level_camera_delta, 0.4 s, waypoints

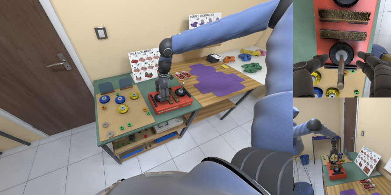R 106 566 554, 0 100 0, 33 0 -94, 84, tips 0 -52 177, 15 55 178, -15 54 178. Head -12 47. Camera 1452, 0 73 68, 100 0 0

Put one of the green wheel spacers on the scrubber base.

R471485469500510500477t500507494i500480482m500480482
